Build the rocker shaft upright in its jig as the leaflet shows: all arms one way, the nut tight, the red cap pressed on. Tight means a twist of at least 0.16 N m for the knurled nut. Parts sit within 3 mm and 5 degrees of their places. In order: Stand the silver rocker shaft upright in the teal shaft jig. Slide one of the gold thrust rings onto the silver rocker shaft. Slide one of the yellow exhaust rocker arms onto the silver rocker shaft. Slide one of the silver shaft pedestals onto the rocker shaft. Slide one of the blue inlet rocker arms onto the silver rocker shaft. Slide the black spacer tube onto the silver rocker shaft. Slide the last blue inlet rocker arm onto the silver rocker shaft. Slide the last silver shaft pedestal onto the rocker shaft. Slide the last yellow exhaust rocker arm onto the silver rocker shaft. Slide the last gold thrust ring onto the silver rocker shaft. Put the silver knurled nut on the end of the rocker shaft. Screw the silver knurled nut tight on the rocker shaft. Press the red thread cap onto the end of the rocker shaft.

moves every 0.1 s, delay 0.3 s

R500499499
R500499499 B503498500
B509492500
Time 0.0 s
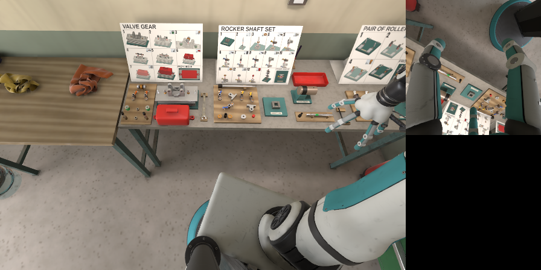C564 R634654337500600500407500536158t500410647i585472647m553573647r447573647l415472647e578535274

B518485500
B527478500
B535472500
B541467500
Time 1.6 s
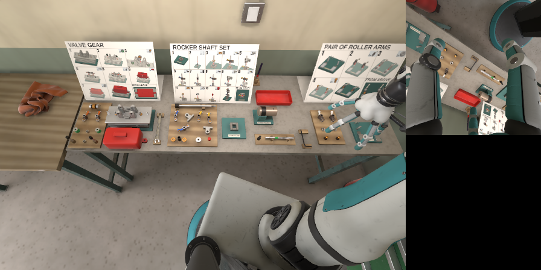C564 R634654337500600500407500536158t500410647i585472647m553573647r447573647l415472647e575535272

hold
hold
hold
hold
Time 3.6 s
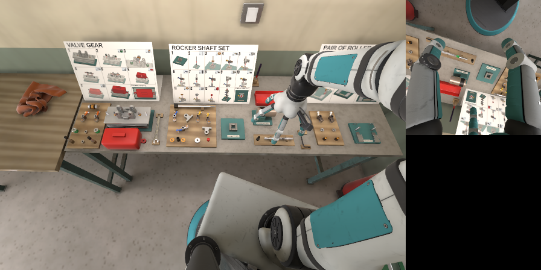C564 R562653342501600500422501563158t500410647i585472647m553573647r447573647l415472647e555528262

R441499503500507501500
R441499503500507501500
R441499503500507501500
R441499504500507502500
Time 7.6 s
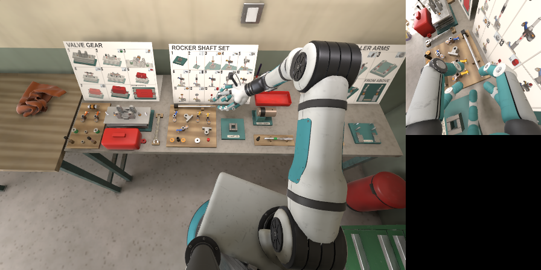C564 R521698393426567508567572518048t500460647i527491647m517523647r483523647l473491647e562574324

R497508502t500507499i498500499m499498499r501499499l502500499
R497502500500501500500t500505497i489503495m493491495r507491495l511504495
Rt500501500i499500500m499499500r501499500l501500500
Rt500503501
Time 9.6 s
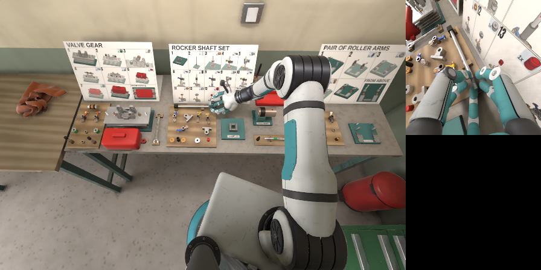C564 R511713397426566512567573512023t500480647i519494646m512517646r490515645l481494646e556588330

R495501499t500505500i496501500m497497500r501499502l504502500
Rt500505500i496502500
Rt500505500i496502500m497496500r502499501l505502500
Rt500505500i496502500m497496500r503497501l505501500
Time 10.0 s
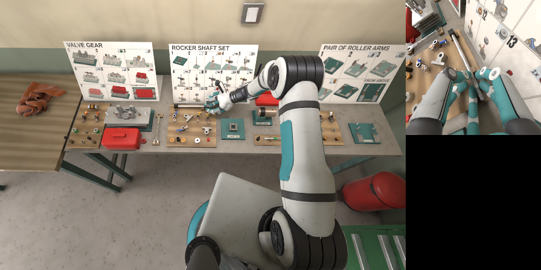C564 R507713397426566512567573512020t500481647i519494646m512516646r490512645l482494646e554588330

R502499498t500505500i495501500m497496500r503497500l505501500
Rt500500499i495501500m500500499r500501500l505501500
R500499499i495501500l505502500
Ri499500500l506502500
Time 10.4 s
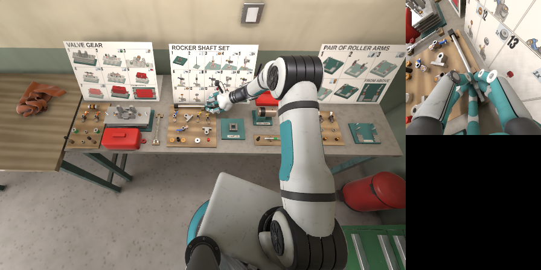C564 R507713397426566512567573512013t500486648i513496647m509513648r492510648l488496647e554588330

R499499499l507503502
R499495499t500504498i493502496m496495498r504495497l506502496
R499487499500499499500t500508496i487504493m493490494r508490494l512504490
R498477499500498499500t500510495i484505490m490487492r509487491l515504486
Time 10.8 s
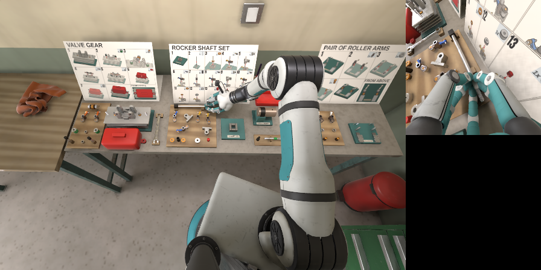C564 R507713397426566513567573512015t500486646i512496648m510514647r491512647l490497650e554588330

R496471499500497499500t500507496i486504492m492490493r508490493l513504489
R492467499499496498500t500505497i489504493m494493495r507492494l511503492
R488463500499496496500t500506497i488505492m494493495r508491494l512504492
R482460500499496495500i486505491m493492494r508490492l513504491
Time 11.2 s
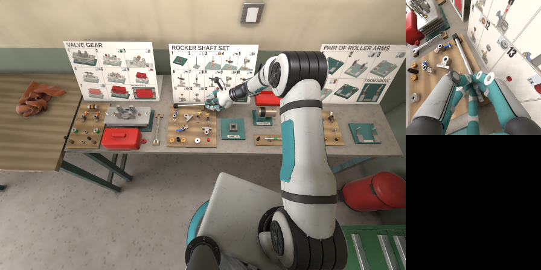C564 R505705397426567510568572514008t500490645i510496647m508511646r492509646l491497647e553582328

R477460500498497493500t500507496i485506490m493491493r509488491l515504490
R472462500497497491500t500507496m493491494l516503490
R468464500498497489500r509489492l515502491
R464469500498498484500m493493495l515501492
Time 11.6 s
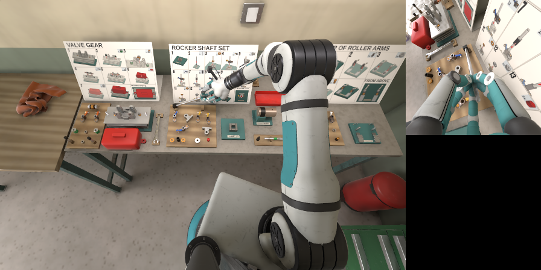C564 R499691397430572506571568516006t500490645i510496646m508510645r493509645l490498647e549573324

R461473499498499479500r508490493
R460477499499500477500m493494495l515501491
R462480500500500477500
R468482500500500479500
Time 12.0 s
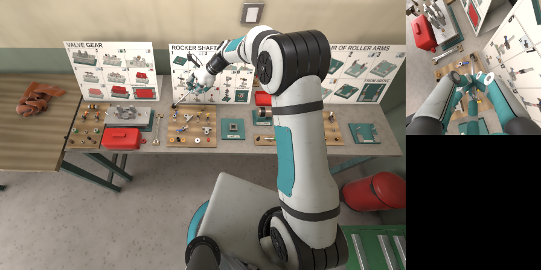C564 R485677397447585500584552516005t500490645i510496646m508509644r493508645l491498647e539564317

R474480500500501483500t500508495i484505490m493495496l514500492
R480479499500501487500
R485480498500500491500
R491485498500500495500
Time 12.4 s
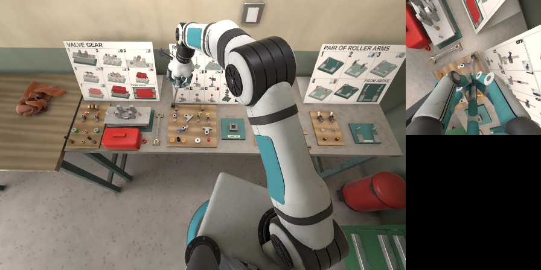C564 R470669398478598500596522516005t500490645i510496646m507509644r493508645l491498647e525565313

R497493498500500498500r509490492l514499492
hold
hold
hold
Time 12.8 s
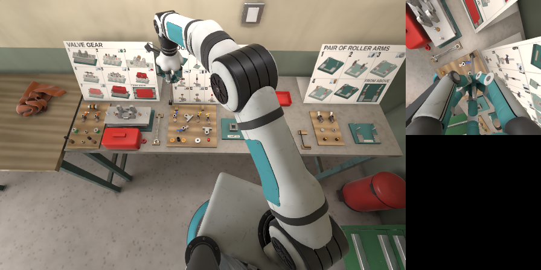C564 R464662398490600500598510516005t500490645i509496646m507509644r493508645l490498647e518568312

Rt499509494i484505489l514501492
hold
hold
R500498498
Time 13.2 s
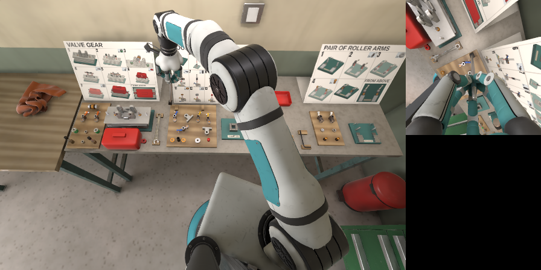C564 R464662397490600500598510516005t500490644i509496646m507509644r492508645l491496647e518569312

hold
hold
Rt499509494i483503489m495495496l513502492
R503498498t499511493i480504487m493492494r512488490l516504491
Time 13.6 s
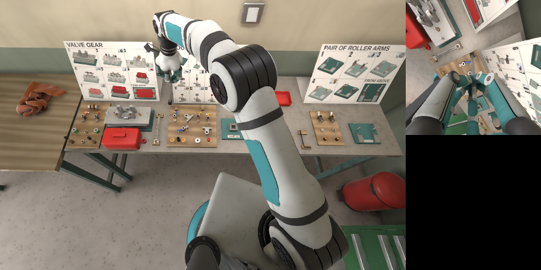C564 R464662397490600500598510516005t500491644i510497646m507509645r492507645l491496647e518569312

R510496494t499518487i471507477m487484486r517480481l525507482
R518493490t499520486i469508474m485481484r519478478l527508479
R528492486501500500500t499520485i469508473m485481483
R535492482502500500500t499519485
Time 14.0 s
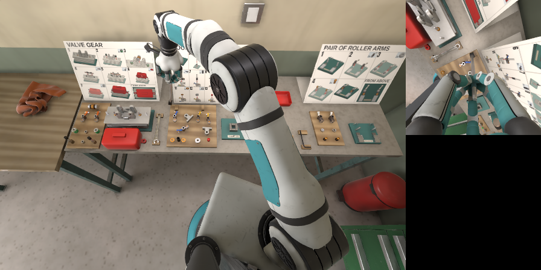C564 R465662397490600500598510516005t500491644i509497646m507509644r492507645l492496647e518568312

R541494479504500501500t499519485i469508473r519478477l526509479
R545498476506500502500t499519485
R548501475507500502500t499519485
R550502474508500502500t498519486m486481484l526509480
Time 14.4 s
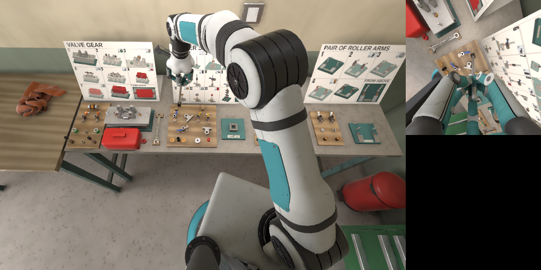C564 R480660390489599504598510516004t500492643i509497646m506509644r492507645l492496647e527554304

R551502474508500502500t498519485
R550502474508500503500t498519485r520478477
R549502475508500503500t498519485i468506473
R547502476508500502500t498519485l526508480
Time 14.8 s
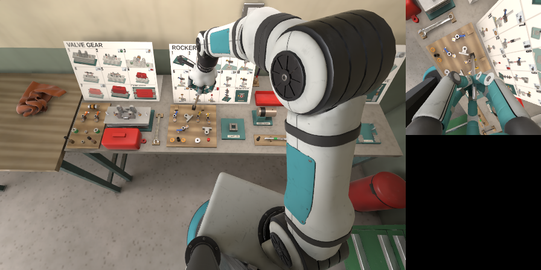C564 R502661380486598515598512517004t500492643i509497646m506509644r492507645l492497646e539540291

R541502479506500501500t498519485
R535502482504500501500t498519485
R530503484t498519486l526507481
R528503486501500500500t498519486
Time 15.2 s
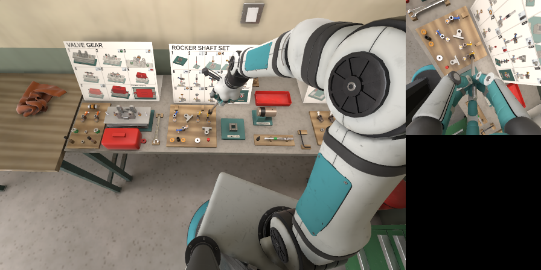C564 R520662371482595526597513519004t500492643i509497646m506509644r492507645l491497647e546535282

R527504486t498519485l526507480
R526504486t498520485
R523503488t498520485
R519502490t498520485r521479476
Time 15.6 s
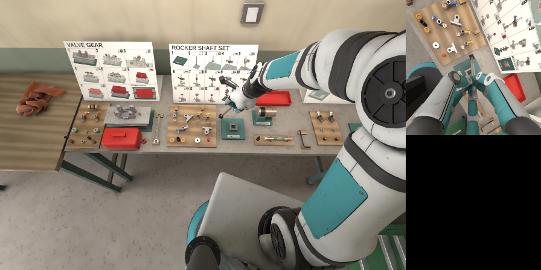C564 R534664364481594528597514519004t500492643i509497646m506509644r492507645l491497647e552532276

R513501493t498520485m487481484l526507481
R509501495t498520485
R508501495t498520485
R508501495t497520485l526506481
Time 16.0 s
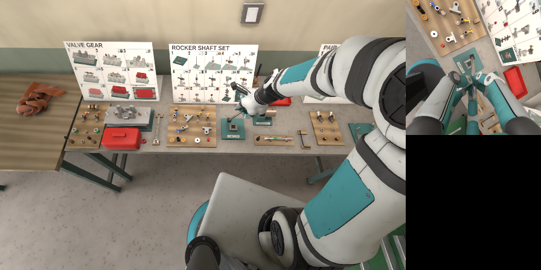C564 R542666360481594528597514519004t500492643i509497646m506509645r492507645l491497647e554531275

R505500496t497520485
R502499498501500500500t497520485
Rt497520485
Rt497520484i467506472r522479476
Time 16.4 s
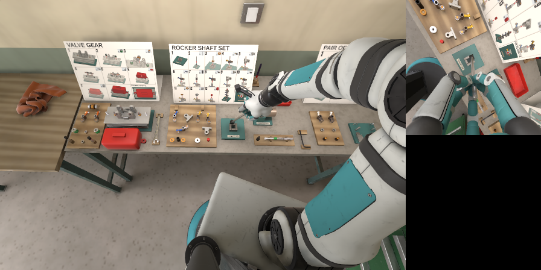C564 R545667359481594528597514519004t500492643i509497646m507509644r493507645l491497647e555531274

Rt497520484
Rt497520484
Rt497520484
Rt497520484
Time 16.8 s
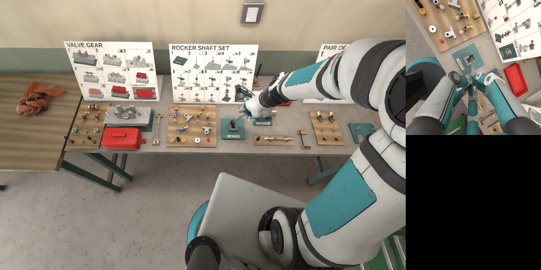C564 R545667359481594529597513519004t500492643i509497646m507509645r493507645l491497647e555531274

Rt497520484i467505472
Rt497520484l525506482
Rt497520484
R502499497t497520484
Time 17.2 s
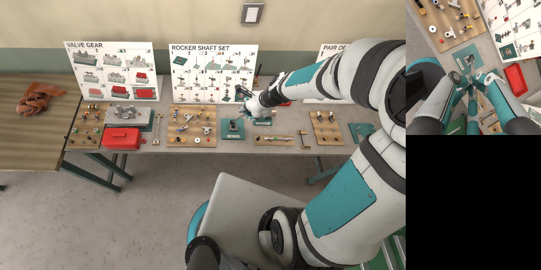C564 R545667359481594529597513519004t500492643i509497646m507509644r493507645l491497647e555531274

R503500496500499501500t497520484
R503501496t497520484
R504502496500499500500t497520484r522479476
R504504496499499500500t497520484l525505482
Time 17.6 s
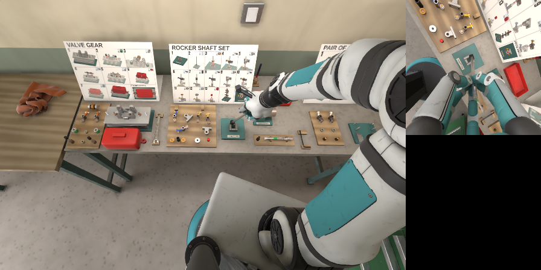C564 R546667359481594529597513520004t500492643i509497646m507509644r493507645l491497647e555531274

R503505496499499501500t497520484
R503503496500499501500t497521484
R504501495t497521484
R504500495t496521484m487482485r523479476
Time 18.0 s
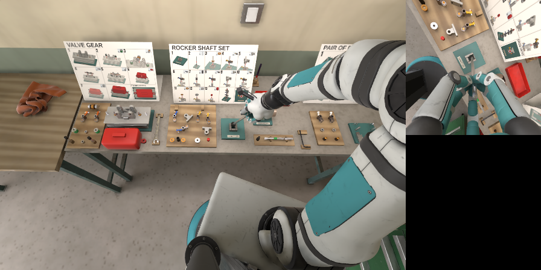C564 R547669357480594527597515521004t500492643i509497646m507509644r493507645l491497647e556532276

R504500495t496521484
R504500495t496521484
R504499496t496521484
R501499498499500499500t496521484
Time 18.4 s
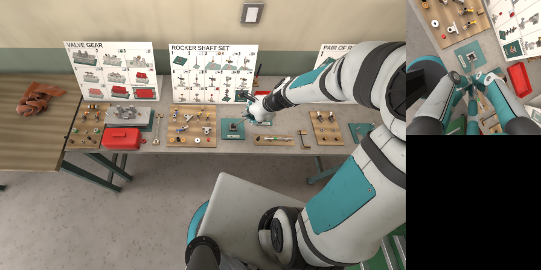C564 R548670356479594527596515522004t500492643i509497646m507509645r493507645l491497647e556532276

R498498501497500497500t496521484
R494497505495500496500t496521484i467505471r523479475
R491497508494500495500t496521484
R490498510494500494500t496521484l524506483
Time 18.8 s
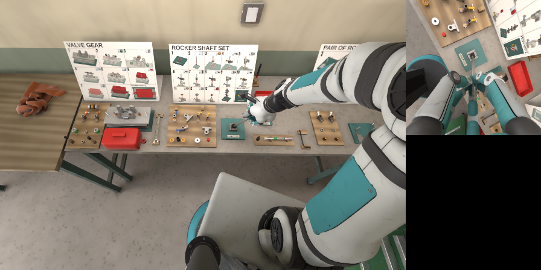C564 R549670356481595525597513522004t500492643i509497646m507509645r493508645l491497647e556532276

R491499509495500494500t496521484i466505471
R495500505497500496500t496521484
Rt496521484
R500500498t496521484
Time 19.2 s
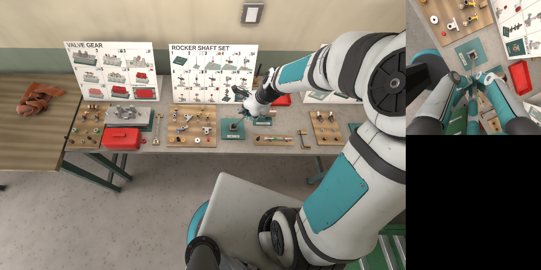C564 R545670360490598517598507521004t500492643i509497646m507509645r493508645l492497647e553533280

Rt496521484
R500500499499500500500t496521483
R496501503497500498500t496521483
R492501507496500496500t496521483m486483485
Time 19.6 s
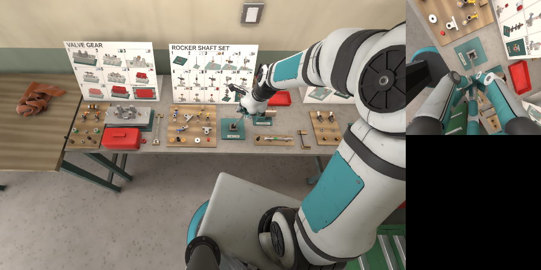C564 R544670360491598516598505521004t500492643i509497646m507509645r494508645l492497647e553534281

R490503509495500496500t496521484
R491503509495500496500t496521484
R493504507496500496500t496521484
R494505506497500496500t496521484
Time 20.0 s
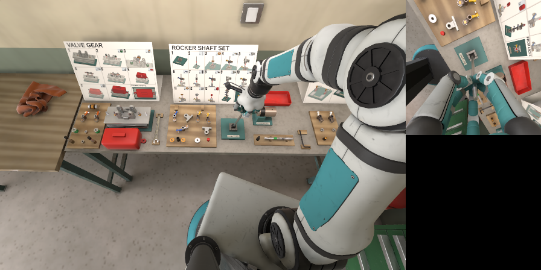C564 R541670363496599510598502520004t500492643i509497646m507509645r494508645l492497646e550535285

R495505505497500497500t496521484
R496505503498500498500t496521484i466505470
R498502501499500499500t496521484
R500502499t496521484
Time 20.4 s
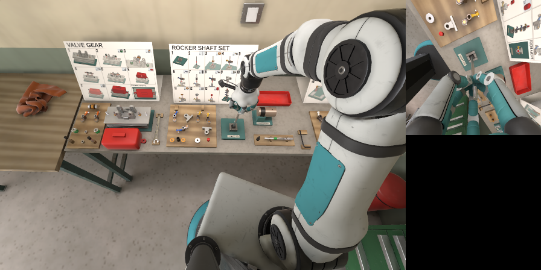C564 R539672366502600505598497520004t500492643i509497646m507509645r494508645l492497647e548538289

Rt496521484
Rt496521484r522478475
Rt497517488i471506476m488486489r518481481l519503488
Rt497508495i483502489m493493495r513487488l505499497
Rt498478508i522489507m508513506r493515505l468488508
Rt500445510i571475503m531544508r472542509l421474500
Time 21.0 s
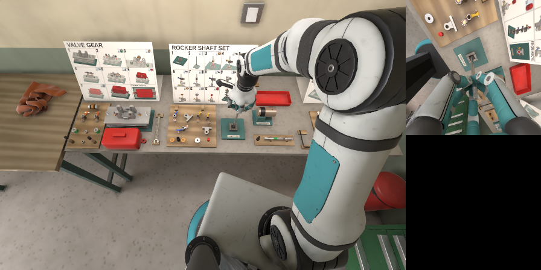C564 R538672367503600504598496521004t500492643i509497646m507509645r494508645l492498647e547539292

Rt500427505i596470487m543560503r459558505l405470487
Rt500439497i584476479m536549498r460552499l423476476
Rt500470495m521528494l462488481
Rt500487496m510513495r488516494l486496490
Rt500494497i508498493m505507497l492498493
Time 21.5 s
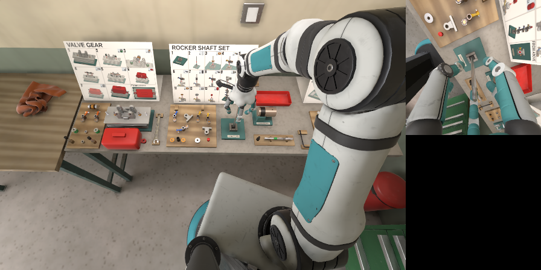C564 R538673367503600503598496521112t500433653i580473649m538552654r465549654l416472649e547539292

Rl496499496
R501497499l494498494
R501487499499500501500l496499496
R500474498t500505501m499499500r501499500
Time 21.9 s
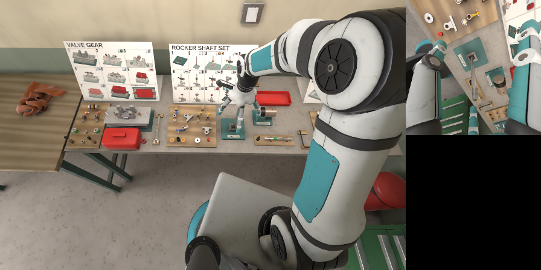C564 R538673367503600503598497521158t500412648i610464631m552571648r448571648l392465634e547539292

R497465497498500502500t500508501m497496500r503496500l496499496
R490462496497499502500t500511501m495493500r505493500
R473475492498495501500t500510499m494492499r506492499
R456491487500493501500t500508499m494492499r506492499
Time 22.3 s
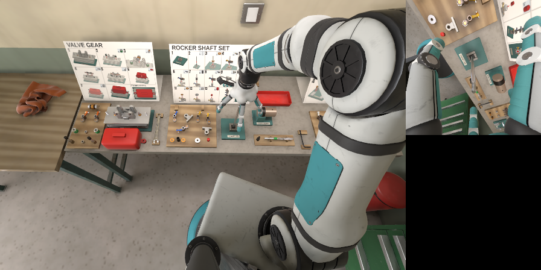C564 R538667366502600503598497521158t500410646i613464629m553572647r447572647l391465633e548538288

R448499484500492500500t500506499m494492499r506492499
R447500483500491500500t500505500m494491500r506492500
R448504483500491501500t500505500m493491500r506491500
R450510484500490501500t500506500m493490500r507491500
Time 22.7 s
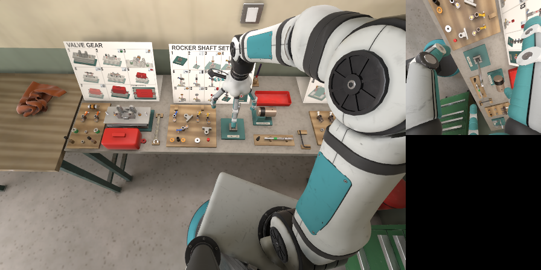C564 R526657363500600500596500527139t500423647i613464629m546563647r454563647l391465633e545535282

R453520486500489501500t500507500m493490500r507490500
R457529487500488501500t500508500m493490500r507490500
R462537488500487501500t500508500m493491500r507490500
R466541489500486501500t500508500m493491500r507490500
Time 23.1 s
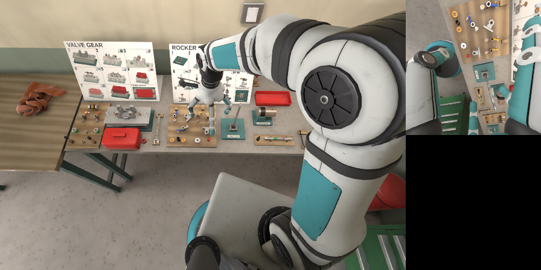C564 R500660356500600501591499542115t500431646i613464629m537551646r463552646l391465633e535537283

R472545491500486501500t500508500m493490500r507490500
R477548492500485501500t500508500m493490500r507490500
R482549494500484501500t500509500m493490500r507490500
R487547495500486501500t500510500m493491500r507490500
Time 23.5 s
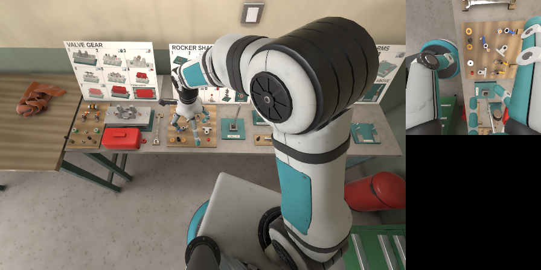C564 R483677351500600500580500560090t500441646i613464629m529541646r471540647l391465633e523545291

R492538497501491501500t500511500m493491500r507491500
R497526498501495500500t500512500m493491500r507490500
R500513498t500512500m493490500r507491500
Rt500511500m497496500r503496500
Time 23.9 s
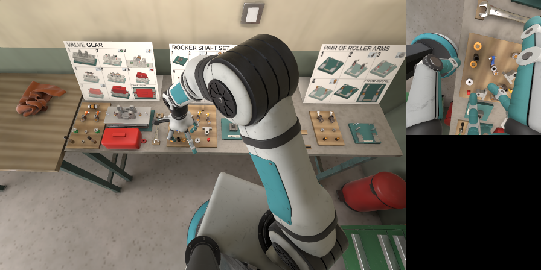C564 R476699349500600499565500576065t500452647i613464629m521529647r479529647l391465633e514557299

R501499499500500501500t500511500m497496500r503496500
Rt500511500
Rt500502499m498497499r502497499
Rt500508496i496501503m494492496r506492496l498499498
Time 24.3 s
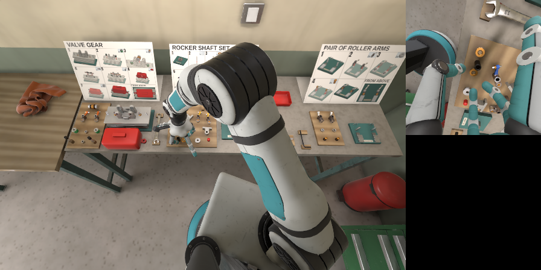C564 R475704348500600500563500578042t500465647i613464629m515521647r485521647l391465633e512559300

Rt500502500i500499500m500499500r501500500l496498496
Ri501500500m501501501r499501501
Rt500500502
Rt500502499i499500501m499499499r501499499l497499497
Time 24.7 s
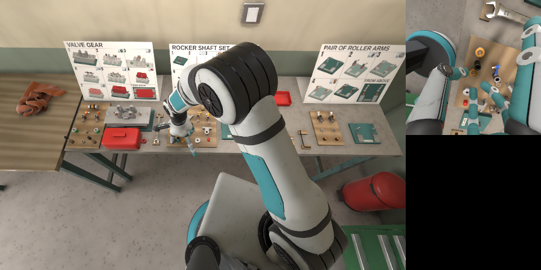C564 R475704349500600500563500578027t500475645i611464630m511516645r489516645l391465633e513559301

Rt500502500i500500499m500501500r499501500l496499496
hold
R501501499
R502510499i504499496m501501501
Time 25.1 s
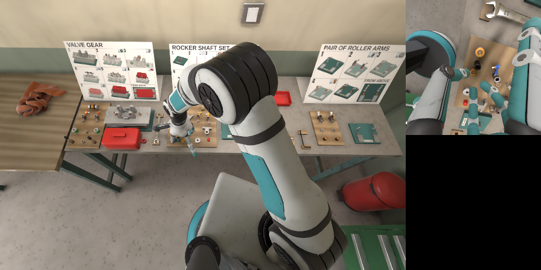C564 R475704349500600500563500578028t500476646i612464630m513517646r488517646l390464632e513559301

R502520500i504499496
R501523500l497499497
R501520500t500501500i502499498m499498500r501499500l498499498
R501512499t500504500m497495499r503497500
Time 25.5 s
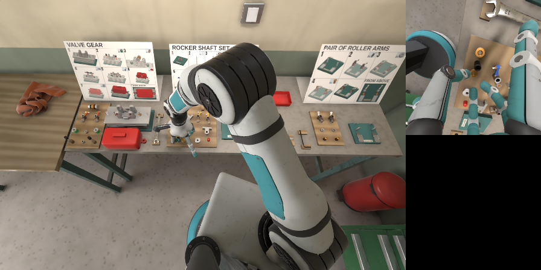C564 R475707349500600500563500578030t500477646i610464632m513519647r487518646l389464631e511562303

Rr503496500
R501500499t500504500i503499497m497496500r503496500
R501500499t500504500m498497500r503496500
Rt500502499i502499498m499499499r501498499l499500499
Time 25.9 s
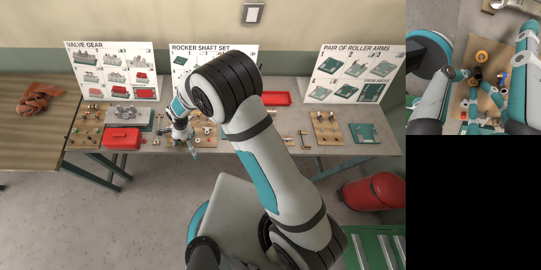C564 R476715349500600500563500578028t500478646i610464632m513517647r487518646l389464631e510566305

Rt500506497i499500500m497496497r503496497l501501501
Rt500508495i496501503m496494496r504494496l505502504
R500497499i494502505l507502506
R501484499t500507497i495502504l507502505
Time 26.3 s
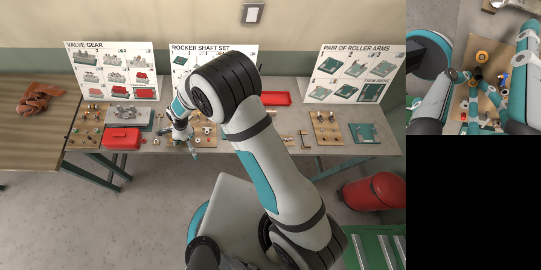C564 R476715349500600500563500578019t500482647i610464631m510514647r490514647l388463630e509566305

R502469499t500506497i497501502l504501503
R505454500i498501501l503501502
R509445501500499500500l505502503
R514441503
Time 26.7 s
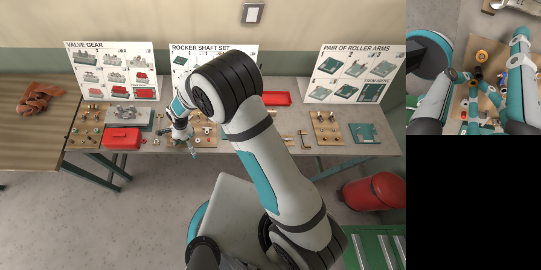C564 R476711349500600500563500578017t500484645i601467639m510513646r490513646l398467638e512562302

R518442504500499499500
R523444505i504499497l505501503
R529448507499499500500
R536452509499499500500
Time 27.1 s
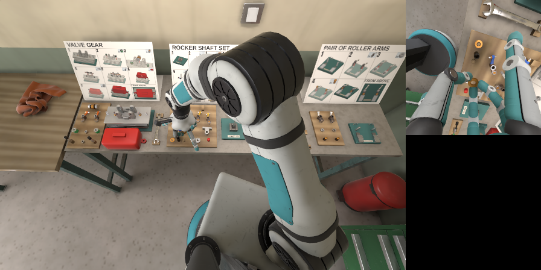C564 R480687350499600501562500578017t500483646i596469643m510513646r490513646l403468641e522547293

R542458511500499499500
R548467513500499499500
R553478514
R557489515500499500500
